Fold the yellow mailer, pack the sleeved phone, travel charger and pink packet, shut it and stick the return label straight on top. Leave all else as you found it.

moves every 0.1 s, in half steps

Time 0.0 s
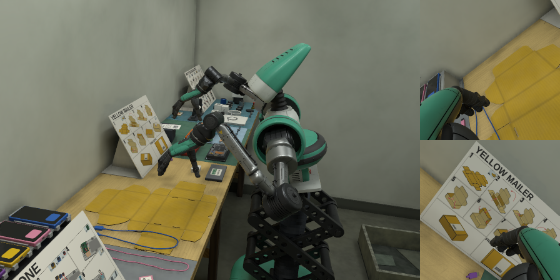C520 R482625673500600500401500516096t515488623i521606624m504606625r487607622l472604602e537598747 L484636550499600500599501484096t515512623i521394624m504394625r487393622l472396602e565645522

hold
R502494499 L502494499
R503482501e501490497 L503482501e495492503
R504466500501500502500e505478497 L503466501501500502500e494480506
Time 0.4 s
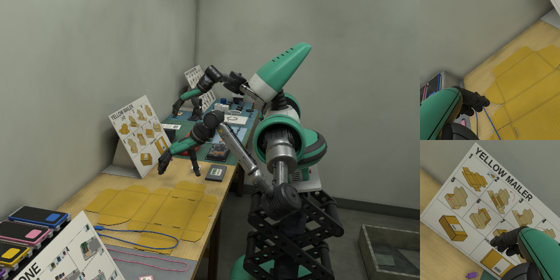C520 R482622673500600500401500516096t515488623i521606624m504606625r487607622l472604602e537598747 L484633550499600500599501484096t515512623i521394624m504394625r487393622l472396602e564645522

R504450500e511460495 L503452501e499464506
R504446500e512454493 L504446500e499454503
R502436499e514448492 L502438499e496444500
R500442500e513450494 L500442500e497446499
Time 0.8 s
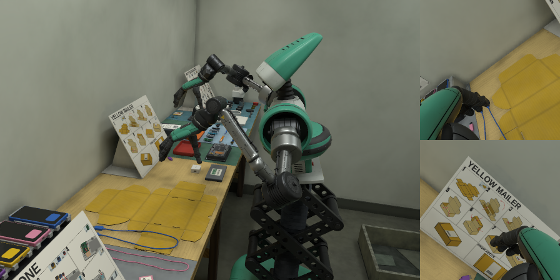C520 R483612673499600500401499516096t515488623i521606624m504606625r487607622l472604602e539589745 L485623550499600501599502484096t515512623i521394624m504394625r487393622l472396602e564635523

R498454501e514456496 L500454500e503452501
R498458501e512458497 L500458500e506454501
R500456500e512454497 L500456500e506454501
R502454499e511454495 L500454500e503452501
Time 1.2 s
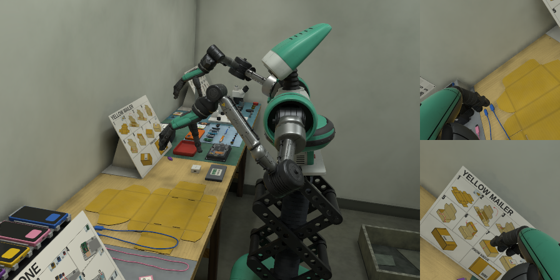C520 R482601673499600500401499516096t515488623i521606624m504606625r487607622l472604602e542579744 L485612550499600501599501484096t515512623i521394624m504394625r487393622l472396602e564625523

R500458500e511458495 L500458500e503454501
R498462501e510460496 L498460501e503458501
R498464501e510462496 L498462501e501460502
R500464500e508462498 L498464501e499462503
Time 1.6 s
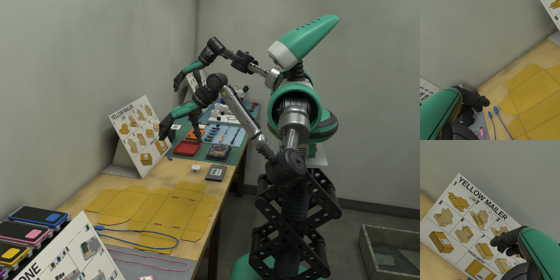C520 R482594673499600500401499516096t515488623i521606624m504606625r487607622l472604602e544571743 L484605550499600501599501484096t515512623i521394624m504394625r487393622l472396602e564616523

R497464499e507464496 L498464501e499464503
R497472499e506468499 L500470500499500498500e499470506
R498484501499500498500e504476500 L500482500e501480509
L498494501e500494507
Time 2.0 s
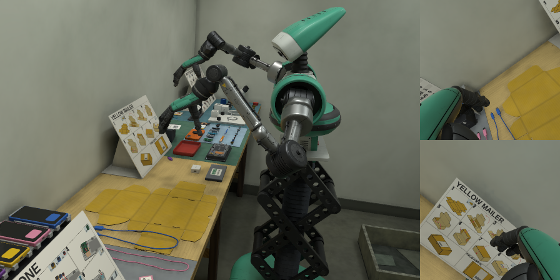C520 R482588673500600500401500516096t515488623i521606624m504606625r487607622l472604602e545564743 L484599550500600500599500484096t515512623i521394624m504394625r487393622l472396602e564610524

hold
hold
hold
hold
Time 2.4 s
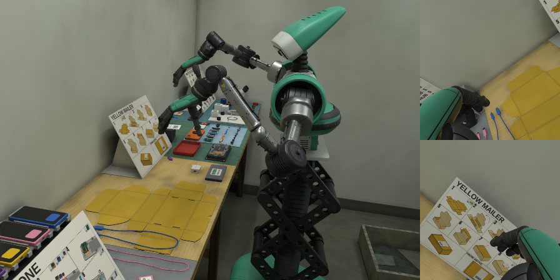C520 R482589673500600499401500516096t515488623i521606624m504606625r487607622l472604602e545564743 L484599550500600500599500484096t515512623i521394624m504394625r487393622l472396602e564610525

L503498501
B499502500
B497506500
B495512499
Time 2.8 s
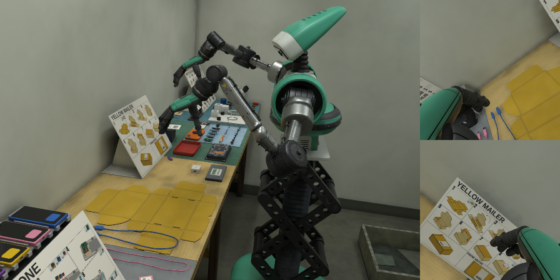C520 R482589672500600499401500516096t515488623i521606624m504606625r487607622l472604602e545564742 L484599549500600500599500484096t515512623i521394624m504394625r487393622l472396602e565610524

R501498494 B494517498
B492522498
B489527498
B487531498
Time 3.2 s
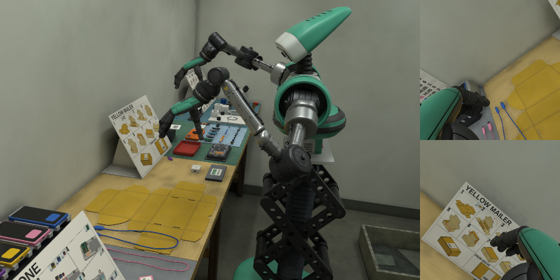C520 R484589663500600499401500517096t515488623i521606624m504606625r487607622l472604602e547564733 L486599539500600500599500483096t515512623i521394624m504394625r487393622l472396602e566610515

B486535497
B485539497
B484543497
B483545497
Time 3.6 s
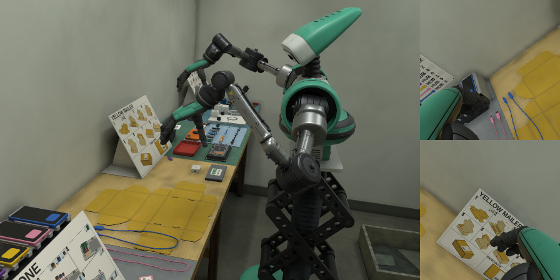C520 R488589647500600499402500517096t515488623i521606624m504606625r487607622l472604602e552564717 L489599523500600500598500482096t515512623i521394624m504394625r487393622l472396602e568610499

B482547497
B481548496
B481549496
B480549496
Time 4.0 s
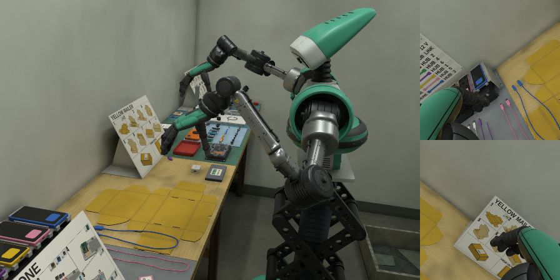C520 R493588627500600499402500518096t515488623i521606624m504606625r487607622l472604602e557564698 L492599504500600500598500481096t515512623i521394624m504394625r487393622l472396602e571610479

B480550497
B481549497
B482547497
B483545497
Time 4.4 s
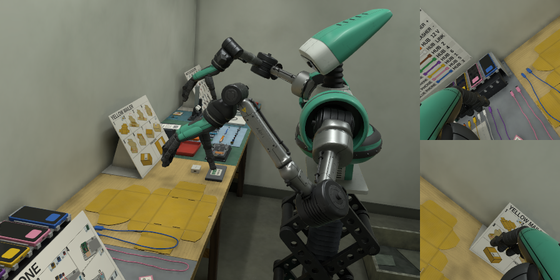C520 R497588607500600500402500519096t515488623i521606624m504606625r487607622l472604602e561564677 L495599484500600501598500480096t515512623i521394624m504394625r487393622l472396602e574610459

B483543497
B484540497
B486536497
B488532497
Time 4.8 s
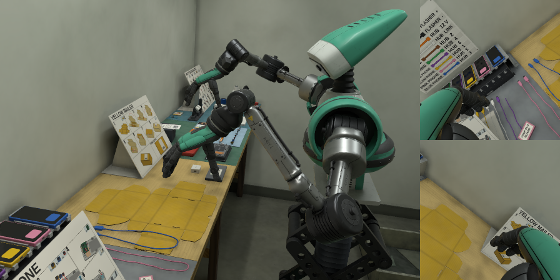C520 R500588591500600500402500520096t515488623i521606624m504606625r487607622l472604602e565564660 L497599468499600501598501480096t515512623i521394624m504394625r487393622l472396602e576610442

B489528498
B491523498
B493518499
B495513499
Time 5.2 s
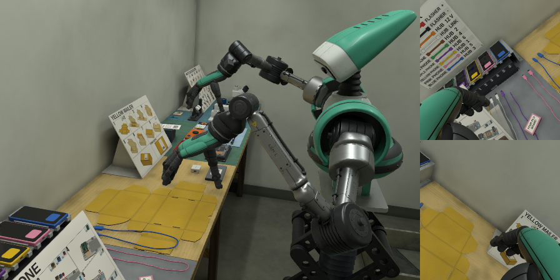C520 R502588582500600500402500521096t515488623i521606624m504606625r487607622l472604602e568564650 L498599459500600501598501479096t515512623i521394624m504394625r487393622l472396602e577610432

B497508500
hold
hold
hold
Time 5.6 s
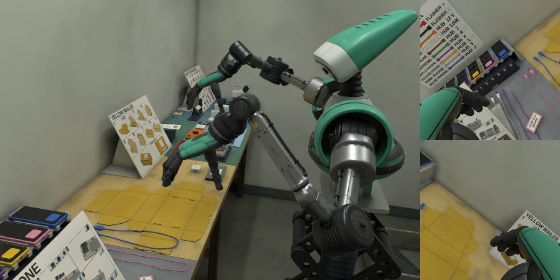C520 R502588581500600500402500521096t515488623i521606624m504606625r487607622l472604602e568564648 L498599458500600501598500479096t515512623i521394624m504394625r487393622l472396602e577610429

hold
hold
hold
hold
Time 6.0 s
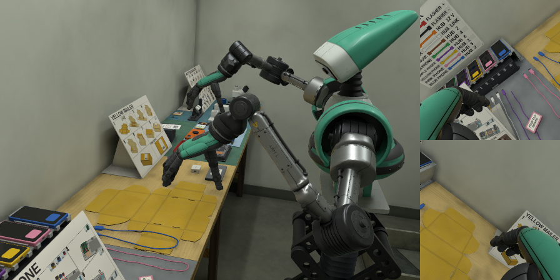C520 R502588581500600499402500521096t515488623i521606624m504606625r487607622l472604602e568564648 L498599458500600501598500479096t515512623i521394624m504394625r487393622l472396602e577610429

hold
hold
R501500497497500499500
R503506489492500498500
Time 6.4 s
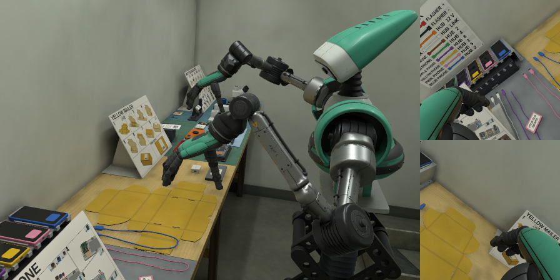C520 R502588581500600499402500521096t515488623i521606624m504606625r487607622l472604602e568564648 L498599458500600500598500479096t515512623i521394624m504394625r487393622l472396602e577610430

R504512476481502493500e498508501
R506518464468504489500e498512501
R509520450456506485500e501512506
R514522438444510478500e502520508 Le499500498
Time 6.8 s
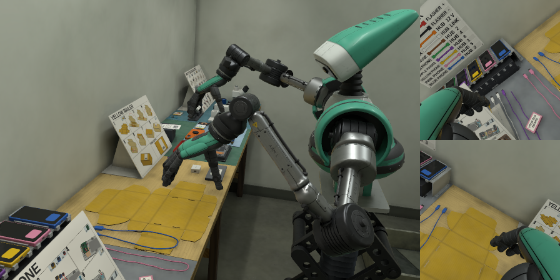C520 R504592572508596474403514522096t515488623i521606624m504606625r487607622l472604602e568567649 L498599458500600501598500479096t515512623i521394624m504394625r487393622l472396602e577610430

R517514424431516472500e499526506
R519506416421522464500e501530509
R518488411412528456500e505528511
R514472416403536445500e505536511
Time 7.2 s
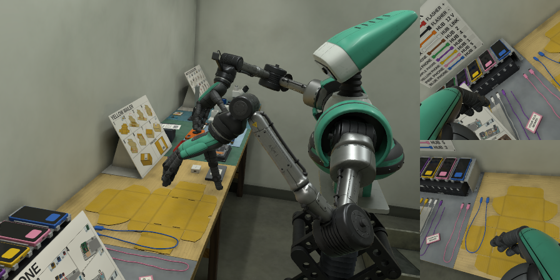C520 R508591553522563426416551518096t515488623i521606624m504606625r487607622l472604602e568572650 L498599458500600500598500479096t515512623i521394624m504394625r487393622l472396602e577610429

R503450425395544433500e504540510
R488434442393550420500e508542514
R466422467388554409500e506544510
R440418497386556398500e509546511
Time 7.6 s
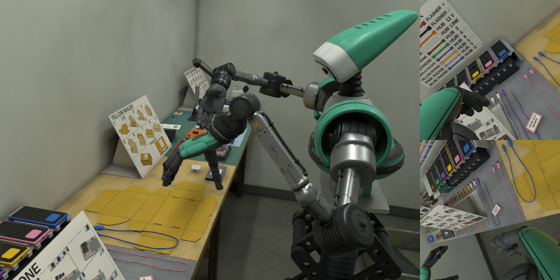C520 R503575542503484401461591484096t515488623i521606624m504606625r487607622l472604602e569580652 L498599458500600500598500479096t515512623i521394624m504394625r487393622l472396602e577610429

R414430532384558388500e512548512
R394450565385560381500e513544511
R380482595383560374500e515546509
R376520618381558374500e518548510
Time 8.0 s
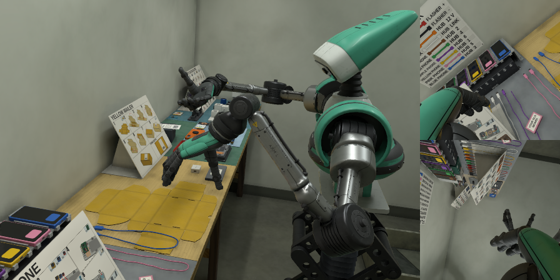C520 R479565557434446448512560421096t515488623i521606624m504606625r487607622l472604602e571588654 L498599458500600500598501479096t515512623i521394624m504394625r487393622l472396602e577610429

R380566634382558376500
R395608642385558378500
R419636639389558383500
R448660630393558390500
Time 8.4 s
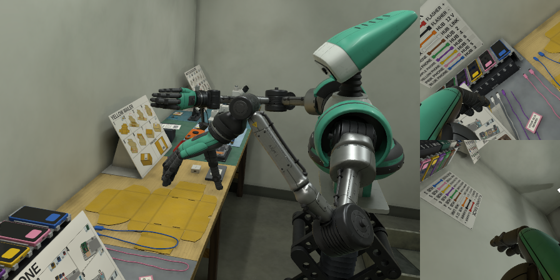C520 R458589587400505508492479403096t515488623i521606624m504606625r487607622l472604602e575597656 L498599458500600500598500479096t515512623i521394624m504394625r487393622l472396602e577610429

R478672614400560397500e522536505
R504676598408560404500
R525666579418558412500
R542656561428554420500e518524506
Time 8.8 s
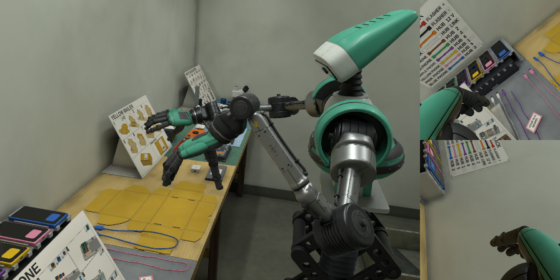C520 R460627606433572517434452442096t515488623i521606624m504606625r487607622l472604602e580604657 L498599458500600500598501479096t515512623i521394624m504394625r487393622l472396602e577610429

R552634546441550431500e515518505
R554612535452546440500e514514503
R551588523463538450500
R544566515472530461500
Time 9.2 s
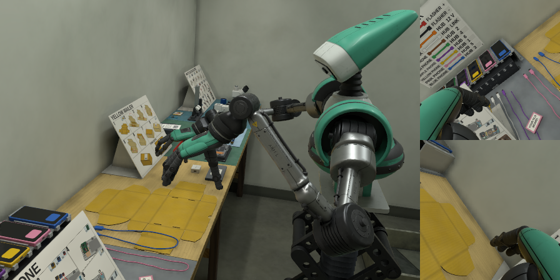C520 R472650612471596503406472480096t515488623i521606624m504606625r487607622l472604602e583607658 L498599458500600500598501479096t515512623i521394624m504394625r487393622l472396602e577610429

R533546508481522472500
R519526505488512484500
R508512502495504491500
R503502501
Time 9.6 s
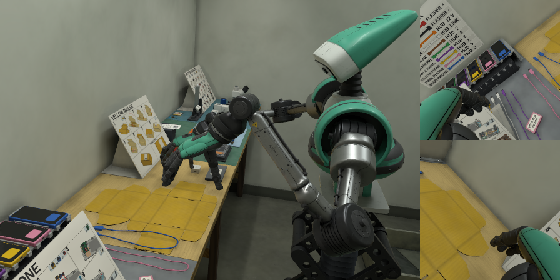C520 R476655613481598497402481489096t515488623i521606624m504606625r487607622l472604602e584608658 L498599458500600500598500479096t515512623i521394624m504394625r487393622l472396602e577610429

hold
hold
hold
Rt500505501i500495501m500495500r500495500l500497502 L484524531501504502500t500495501i500505501m500505500r500505500l500503502
Rt500510501i500490501m500489500r500489500l500492504 L467548560500508504500t500490501i500510501m500511500r500511500l500508504
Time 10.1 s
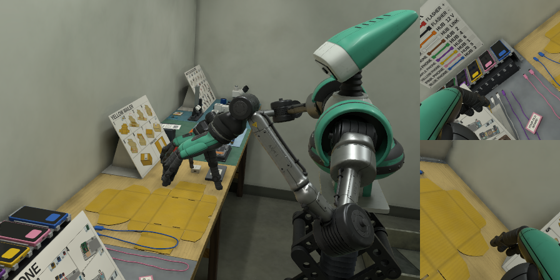C520 R476655612481598498402481489096t515489623i521604625m504605625r487606622l472604602e584608658 L497601460499600501598501478096t515511623i521396625m504395625r487394622l472396603e577610430

Rt500511501i500488501m500488500r500488500l500491505 L458562577501510506500t500489501i500512501m500512500r500512500l500509504
Rt500513500i500488500m500488500r500488500l501492504 L456560578501510506500t500487500i500512500m500512500r500512500l501508504
Rt500512500i500489500m500488500r500488500l501494503 L456560578504510507500t500488500i500511500m500512500r500512500l501506503
Rt500512500i500489500m500488500r500488500l501491502 L458560577504510507500t500488500i500511500m500512500r500512500l500509503
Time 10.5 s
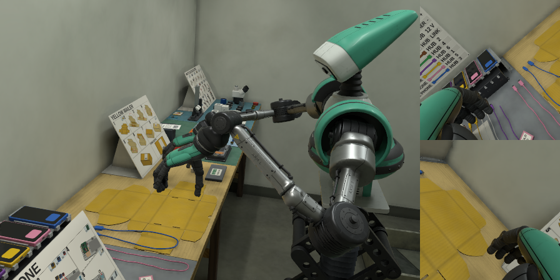C520 R476655612481598498402481489070t515505624i521589625m504590625r488590622l472594608e584608658 L488613476496600502596504471070t515495624i521411626m504410625r488410622l472406607e575611431

Rt500513500i500489500m500488500r500488500l500489502 L458560577502510508500t500487500i500511500m500512500r500512500l500511502
Rt500512500i500488500m500488500r500488500l500488501 L458560577502510508500t500488500i500512500m500512500r500512500l500512500
Rt500510500i500488500m500488500r500488500l500488500 L456560578502510508500t500490500i500512500m500512500r500512500
R500500500500502500500t500509500i500495500m500495500r500495500l500489500 L457560580502510508500t500491500i500505500m500505500r500505500
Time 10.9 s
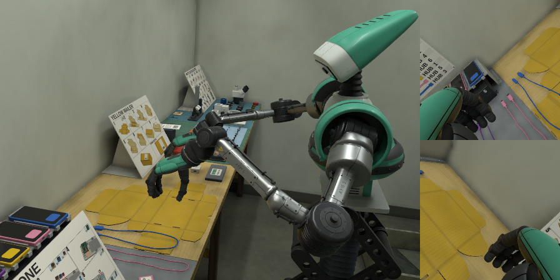C520 R476655612481598498402481489044t515517624i521576626m504576625r488576622l473581610e584608658 L481624489493600503594508466044t515483624i521424626m504424625r488423622l473421611e569614435

Rt500502500i500495500m500495500r500495500l500497500 L457560580502510508500t500498500i500505500m500505500r500505500l499505499
Rt500503500l500497500 L457562580502510508500t500497500
Rm500499500 L456562578502510508500m500502500l500505500
R500498500t500510498i500494499m500497499 L458560577502510508500t501490498i500506499m500503499
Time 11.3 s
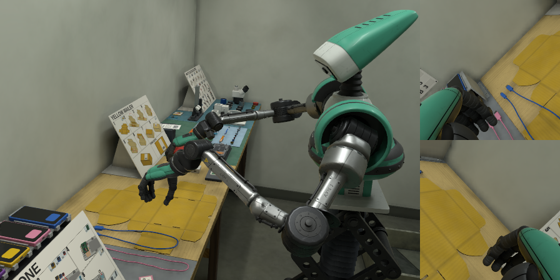C520 R476655612481598498402481490032t515523624i521569626m504570625r488570622l473573609e583608658 L471638507489599506590512459032t515477624i521431626m504430625r488430622l472427609e561622446

Rt500502500i500499500m500499500 L458560577502510508500t500499500i500501500m500501500
Rt500499500i500501500 L458560577502508508500i500499500
L456562578502508508500
L461558573502508508500m500499500
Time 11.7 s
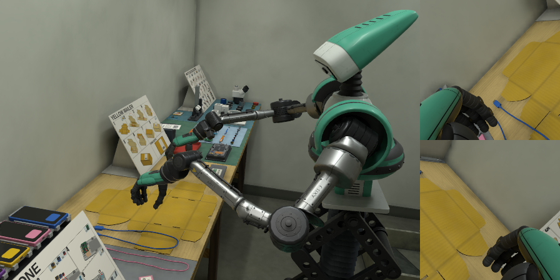C520 R476654612481598498402481490029t515525624i521569625m504569625r488570622l473572609e583608658 L462650522485599508587517454029t515475624i521431625m504431625r488430622l472428609e555628458

L474536549501506506500
hold
L498500501
hold
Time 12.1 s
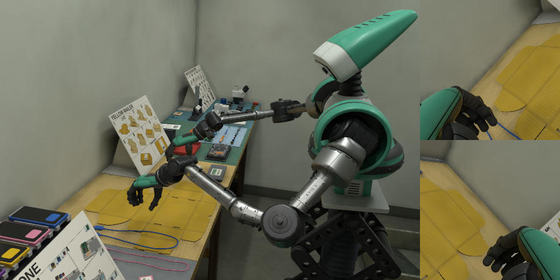C520 R476654612481598498402481490030t515524624i521569625m504569625r488570622l473572609e583608658 L458654529483598509585519451030t515476624i521431625m504430625r488430622l472428609e553630463

hold
hold
R485524507499504503500 L472516515503496505500
R472546512501508506500 L444534532506492510500
